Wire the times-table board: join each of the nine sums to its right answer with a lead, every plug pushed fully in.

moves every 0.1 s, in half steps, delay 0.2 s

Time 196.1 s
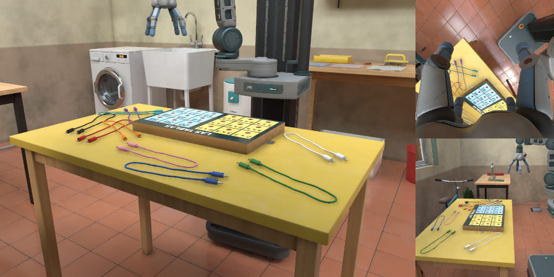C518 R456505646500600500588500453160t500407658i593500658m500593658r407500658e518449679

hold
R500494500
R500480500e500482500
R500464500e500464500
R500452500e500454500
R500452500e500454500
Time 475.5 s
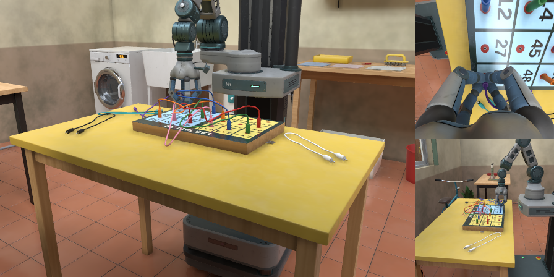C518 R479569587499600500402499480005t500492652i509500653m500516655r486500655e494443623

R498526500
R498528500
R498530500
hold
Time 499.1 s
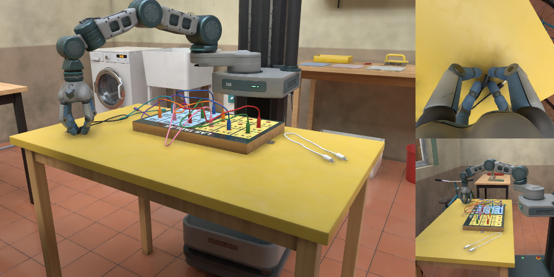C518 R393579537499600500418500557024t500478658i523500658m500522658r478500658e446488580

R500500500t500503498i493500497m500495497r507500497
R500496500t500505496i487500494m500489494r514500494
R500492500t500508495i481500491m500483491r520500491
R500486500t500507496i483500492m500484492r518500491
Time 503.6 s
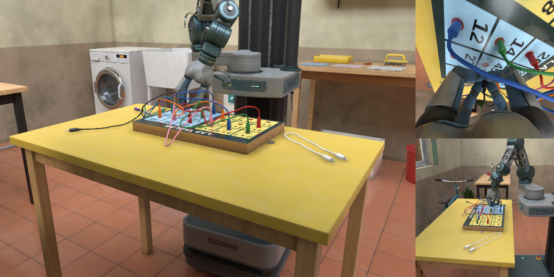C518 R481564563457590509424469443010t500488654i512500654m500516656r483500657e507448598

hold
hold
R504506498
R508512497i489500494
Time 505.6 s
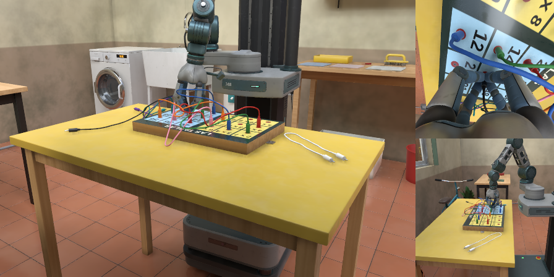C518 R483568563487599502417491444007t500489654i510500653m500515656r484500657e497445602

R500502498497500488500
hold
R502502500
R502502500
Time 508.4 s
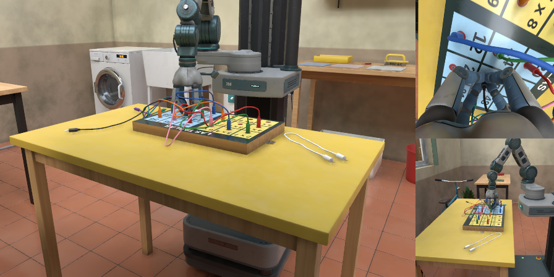C518 R483571563499600500417499445004t500491652i508500653m500514655r485500656e491447603

R500500502
hold
hold
R500498500
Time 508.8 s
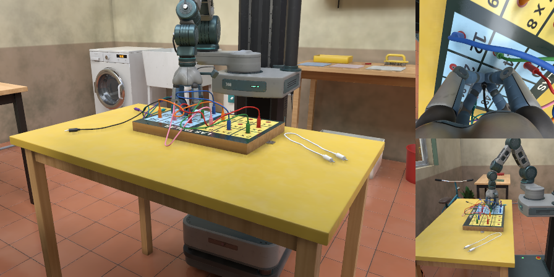C518 R483571563500600500417500445004t500491652i508500653m500514655r485500656e491447603

R500496500
R500496500500500500500
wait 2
Rt500509494i484500489m500480488r521500487
R500498500t500499500i501500500m500500499r500500499
R500500500t500498500i502500500m500502500r498500500
Rt500496500i504500500m500504500r496500500
R500500500t500492501i509500501m500506500r494500500
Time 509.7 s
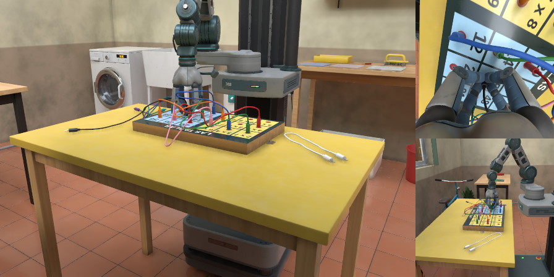C518 R483571563500600500417500444006t500490653i509500653m500515656r484500656e491447603

R500498500t500489503i513500503m500509501r493500501
R500496500t500491504m500507502
R500492500t500494503i507500503
R500484500t500497502i504500502
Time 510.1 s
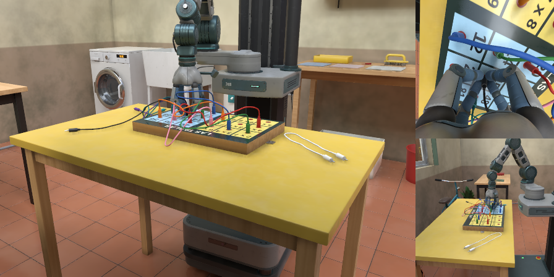C518 R483571563500600500417500445020t500482654i517500654m500521656r478500657e491446603

R500476500t500498501
R500476500
R500476500
R500458500
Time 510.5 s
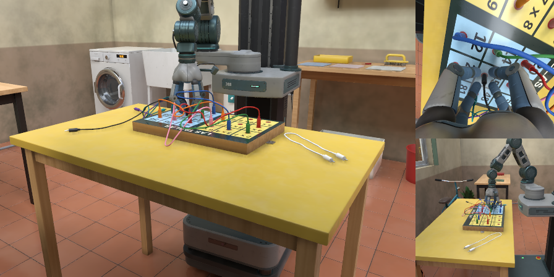C518 R483568563500600500417500445031t500476657i524500657m500525657r475500657e492445606

R498434502
R493418509500492500500
R483416517500480500500
R468434532502462500500
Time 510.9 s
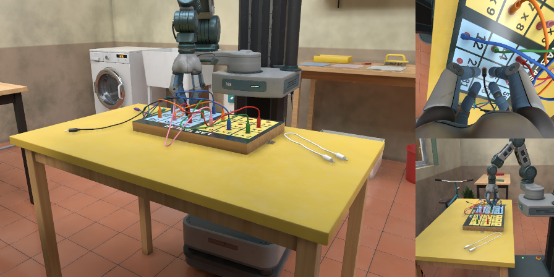C518 R482558563500600500417500445031t500475658i525500657m500525658r475500657e493442612

R451458547502446500500
R440482558502434500500
R436494562502430500500
R436500564500428500500
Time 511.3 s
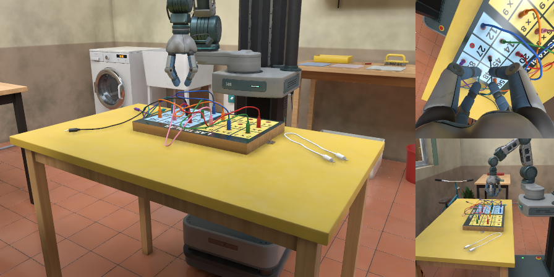C518 R476544569500600499434500425031t500475658i525500657m500525658r475500657e495438626

R434500563500428502500
R432500563500428502500
R432502561502428502500
R430508559502428500500
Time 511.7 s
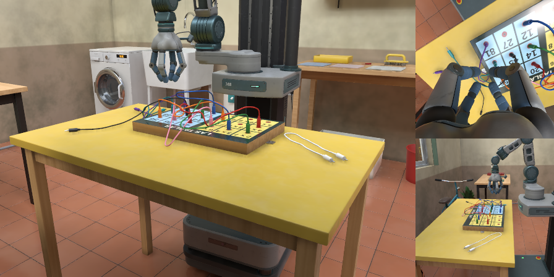C518 R462543583500600499480499402031t500475658i525500657m500525658r475500657e495438633

R430516559500426500500e475514510
R430536559500426502500
R432556559500428502500
R429570553500430502500
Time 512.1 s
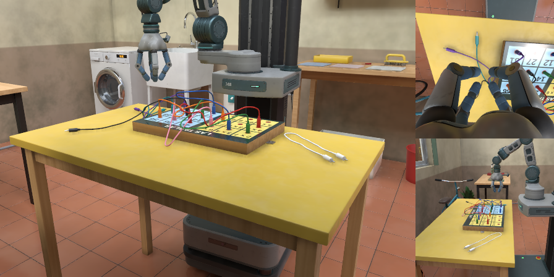C518 R447545595501600500532499405031t500475658i525500657m500525658r475500657e491439635

R433578549500434502500
R450574537500448502500
R468564524500466502500
R485542511500482504500
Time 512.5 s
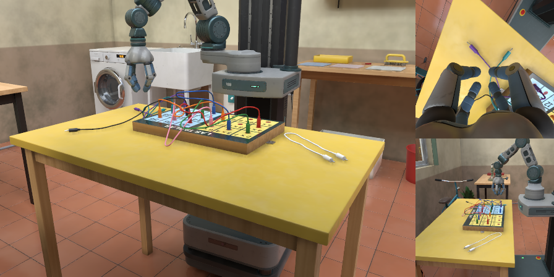C518 R433559607501600500574499433031t500475658i525500657m500525658r475500657e478445634

R494520502
R500508498
R500504498
R500502500500500500500
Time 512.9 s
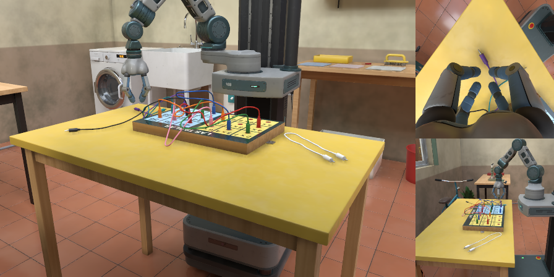C518 R428568611500600500584500446031t500475658i525500657m500525658r475500657e471450633

hold
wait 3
R498502506
R497506516
R494512532
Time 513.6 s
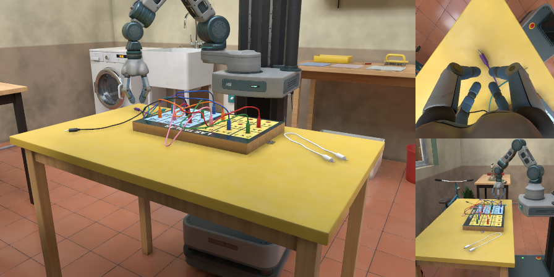C518 R428569610500600500584500446031t500475658i525500657m500525658r475500657e471450632

R493518543
R492526537
R494530524
R499526510e490518505
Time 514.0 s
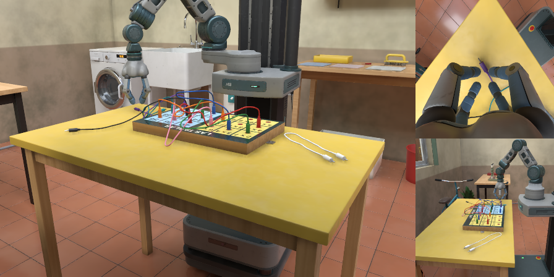C518 R427572616500600500584500446031t500475658i525500657m500525658r475500657e470451635

R500518504
R502512500
R500512498
R500510500
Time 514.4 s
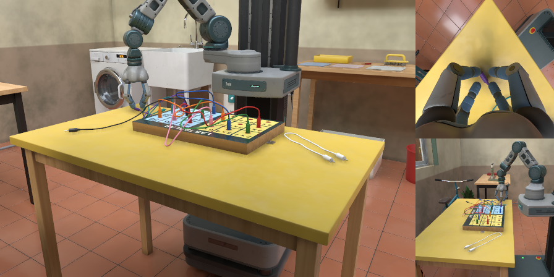C518 R426577620500600500584500446031t500475658i525500657m500525658r475500657e467454636

R500508502t500505500i495500500m500495500r505500500
R500506500
Rt500505500i495500500m500495500
Rt500505500i495500500m500495500r505500500
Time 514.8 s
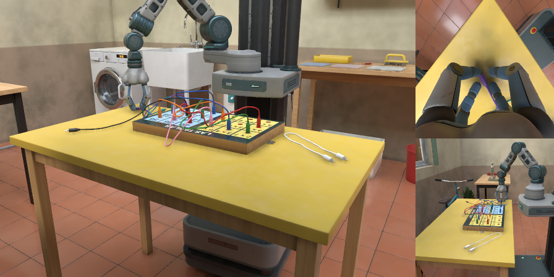C518 R426579620500600500584500446030t500476658i524500657m500525658r475500657e466456636

R500498500t500503498i497500498m500496498r504500498
Rt500506496i491500495m500489495r510500495
R500496500t500509495i486500492m500484491r516500491
R500492500t500506497i491500495m500488494r511500494
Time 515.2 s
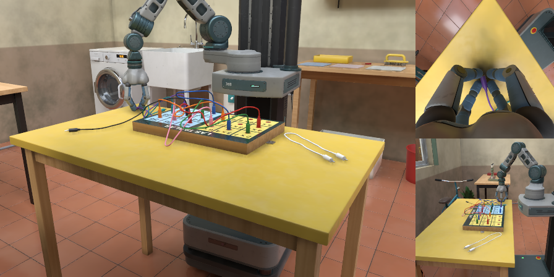C518 R426579620500600500584500446020t500481658i518500657m500520658r479500658e466456636

R500488500i496500498
R500484500t500501500i499500500m500488494
R500480500
R500478500
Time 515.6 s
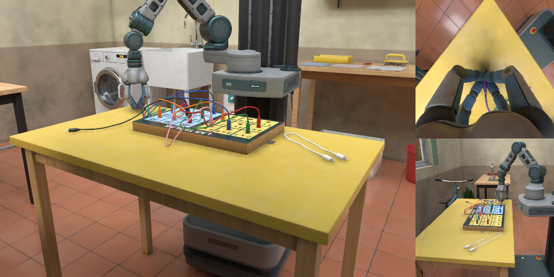C518 R426578620500600500584500446014t500486655i511500653m500519657r482500656e467455636

R500480500m499488494r510501495
R500488500i498501499m499488494r510501495
Ri498501499m499488494r510501495
Ri498501499m499488494r510501495
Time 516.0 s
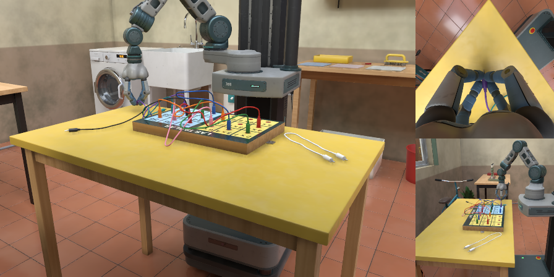C518 R426573620500600500584500446014t500485655i511500653m500519657r482500656e469453637

Ri498501499m499488494r510501495
R500498498i498501499m499488494r510501495
R500496498i498501499m499488494r510501495
R502490500i498501499m499488494r510502495
R510478501t500501500i498502499m498488494r510502495
R522464503500504500500i498502499m498487494r510502495
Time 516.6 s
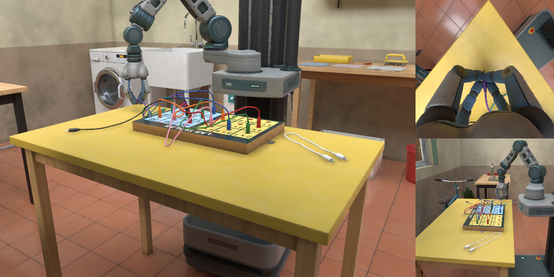C518 R426572620500600500584500446014t500485655i511500653m500519657r482500656e470452637

R546454503502520502500i498502499m498487493r510502495
R568452503504534504500i498502499m498487493r510502495
R586454500506546504500i497502499m498486493r511502495
R594460494506556506500t500502499i496502498m498485492r513502494
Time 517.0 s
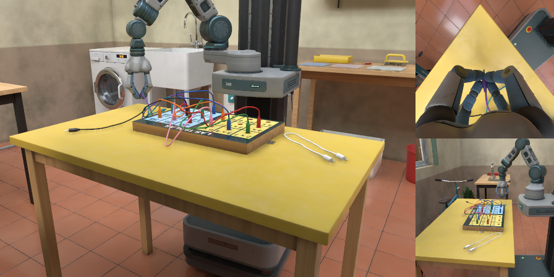C518 R431566620499600501581501441014t500485655i511500653m500519657r482500656e476447639

R597466481507564508500t500503498i494502497m498483491r515502493
R596468471507570510500t499504497i493502496m498482490r516502491e573484519
R596472461507576512500t499503498i494502496m498482490r516502491e565496516
R595474453505578512500i494502497m497483491r515503492e553500508
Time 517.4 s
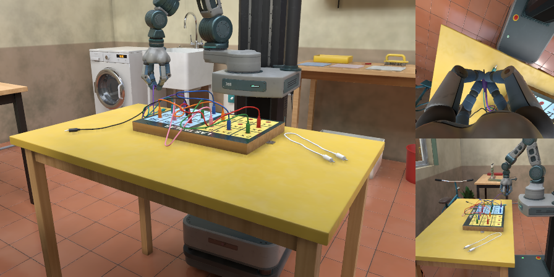C518 R450557619495600506552508415014t500486655i511500653m500518656r482500656e494439642

R595476445503582516500i494503496m497484491r514503492
R590480440503584518500i495503497m497484491r515503492
R588482436501584520500i495503497m497483491r515503492
R588484436499584520500t499502500i496503498m497483491r515503492e497502458
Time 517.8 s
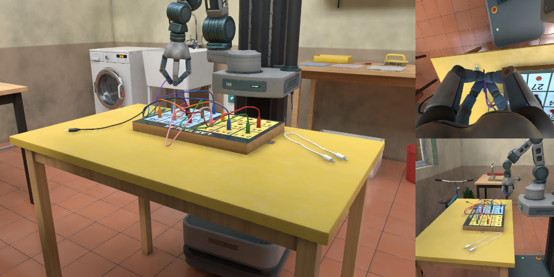C518 R472551608489598515489514402013t500486654i510500652m500518656r482500656e507438644

R586488432499584522500t499501500i496503498m497483491r515503492e486502443
R579492428500582524500i496503498m497483491r515503492e481506425
R577494427498580526500t499502499i496503498m497483491r515503492e486508413
R577494427496576526500t499501499i496503498m497483491r515503492e496510406
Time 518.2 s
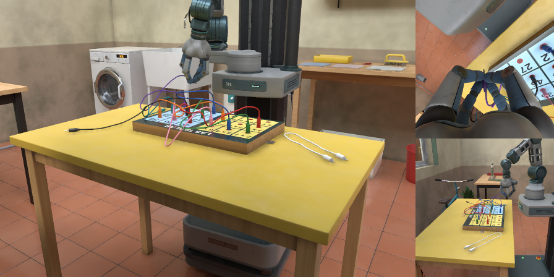C518 R490547595484596523432506427013t500486655i510500652m500518656r482500656e505439632

R573496427496570526500i496503498m497483491r515503492e503512400
R569498425496566526500t499501500i496503498m496483491r515503492e511514399
R567500423494560526500t499501500i496503498m496483491r515503492e517516399
R563502424494554524500t499501500i496503498m496483491r515503492e523518400
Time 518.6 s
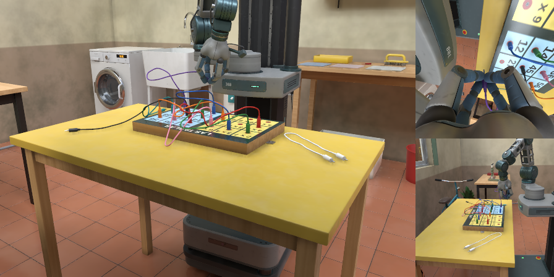C518 R506546580479593531405488471013t500486654i510500652m500518656r482500656e506441611

R557512424495546520500t499501499i496503498m496483490r515504491
R549528429495536516500t499501499i497504498m496483490r515504491
R535552448497520508500i497504498m496483490r515504491
R522570466t499501500i497504498m496483490r515504491
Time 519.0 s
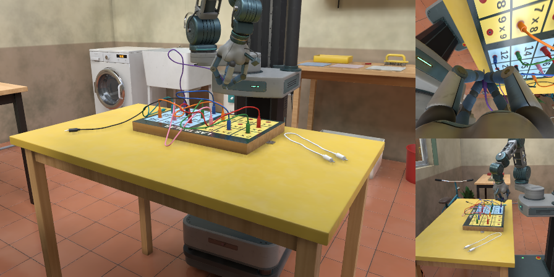C518 R517547566476590536404473505013t500486655i510500652m500518656r482500656e510445596

R509570483i497504499m496483491r515504492
R504554494i497504499m496483491r515504492
R500532500t499501500i497504499m496483491r516504492
R500514500t499500500i497504499m496483491r516504492
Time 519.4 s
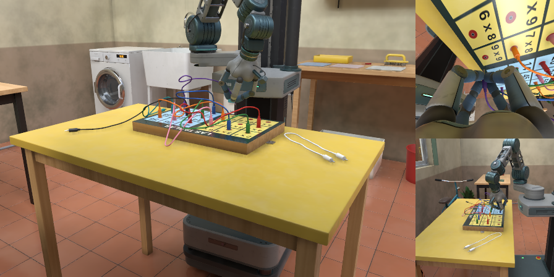C518 R523560558476589537406469513013t500486655i510500652m500518656r482500656e516453582

R500504500t499498501i502504501m496489494r510504495
R500502500i502504501m496489494r510504495
Ri502504501m496488494r511504495
Ri501504500m496485492r513504493
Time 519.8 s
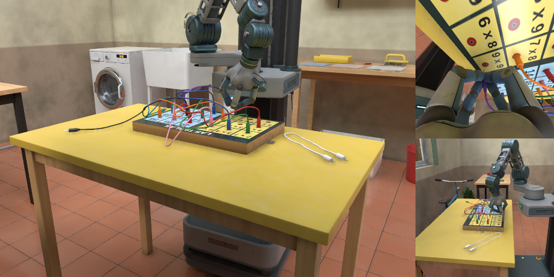C518 R523564558476590537406469514014t500485655i511500653m500518656r482500656e517455580

Ri501504500m496485492r513504493
Ri500504500m496485492r513504493
Ri500504500m496487493r512504493
Ri500504500m496487493r512504493
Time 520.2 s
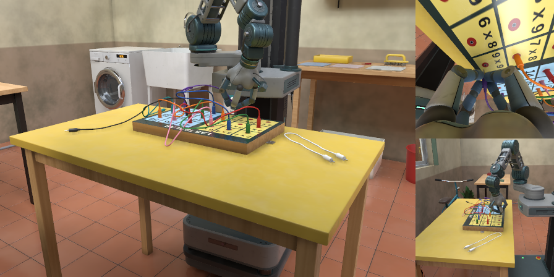C518 R523564558476590537406469514015t500484656i511500653m500518656r482500656e517455580

Ri500504500m496487493r512504494
Ri500504501m496487493r512504494
R500502500i501504501m496487493r512504494
R498510498t499500500i501504501m496486493r513504494
R494518496t499500500i500504500m496486493r512504494
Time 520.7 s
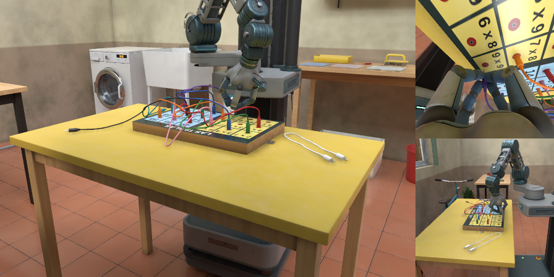C518 R523564558476590536406469514015t500484656i511500653m500518656r482500656e517455580

R494518500t499500500i500504500m496487493r512504494
R494514504t499500500i500504500m496487493r512504494
R496510506t499500500i500504500m496487493r513504493
R496510506t499500500i500504500m496486493r513504493
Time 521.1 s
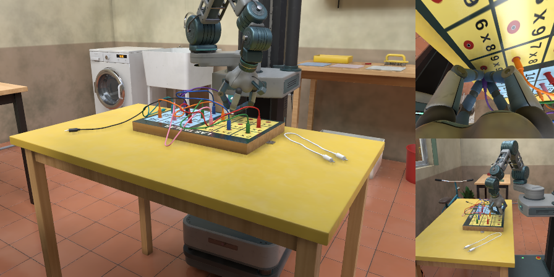C518 R522567557476590537406469514015t500484656i511500653m500518656r482500656e517456579

R496508506t499500500i500504500m496487493r512504493
R496506504t499500500i500504500m496487493r512504494
R498506502t499501500i499504500m496485492r514504493
R500506500498500500500t499502499i497504499m496483491r516504491
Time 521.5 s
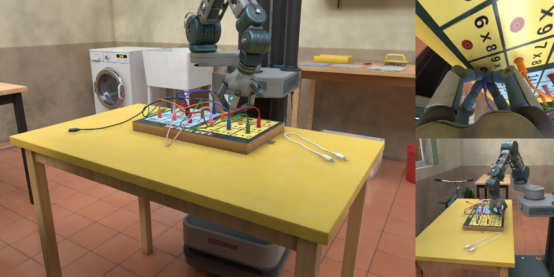C518 R521569558476590536406469514015t500484656i511500653m500518656r482500656e517457579

R502502496490500495500t499503499i495504498m496481490r518504490
R504498496481500489500t499503498i496505498m496482490r517504491
R506496494473500484500t499503499i496505498m495483491r515504492
R505494492471500480500t499502499i497505498m495484491r515504492
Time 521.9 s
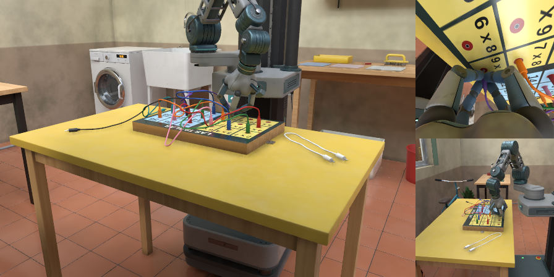C518 R521569558477591534405471514014t500485655i511500653m500518656r482500656e517456580

R506494494479500485500t500505498i494500497m500485493r514500493
Rt500505497e493488509
hold
hold
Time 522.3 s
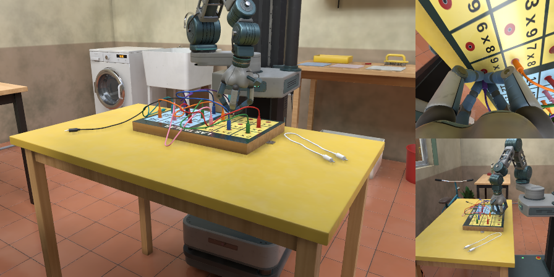C518 R522568557488598517403485518012t500487654i509500652m500518656r482500656e512451590

hold
hold
R504500494487500491500t500501500i499500500m500489495r511500495
R507498489475500484500t500495502i508500504m500498499r502500499
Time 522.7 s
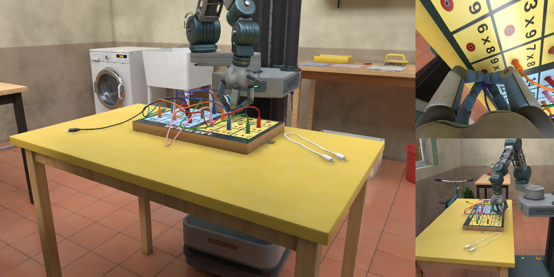C518 R523568557488598517403485518011t500488654i508500651m500517656r482500656e512450589

R507498491475500484500t500494503i509500504m500499500r501500500
R506502494481500487500t500499501i504500502m500495498r505500499e485484521
R504504496489500493500t500506498i494500497m500488495r512500495
R500506500t500510495i487500493m500483491r516500492
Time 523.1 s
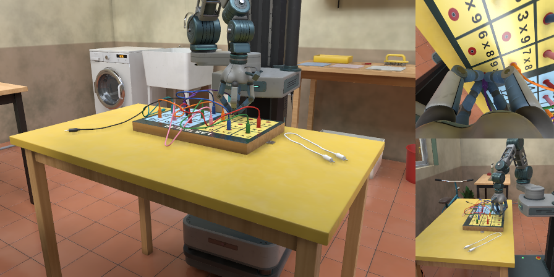C518 R524568556496600505402495520015t500484655i513500654m500518656r482500656e510447595

R498506504m500484492
R496504504i491500496m500484492
R496504504t500504498i492500496
R496502504
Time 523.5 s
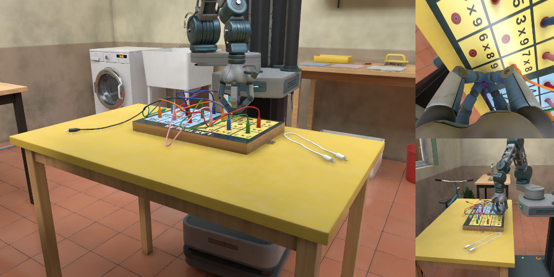C518 R524568555499600500402499520008t500489654i510500652m500516656r484500655e508446596

R496502504
hold
R498500502500500500500
hold
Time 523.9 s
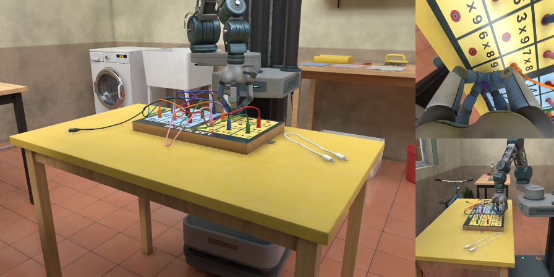C518 R523569556500600500402500520008t500489654i509500653m500516656r484500656e508446597

hold
hold
hold
hold
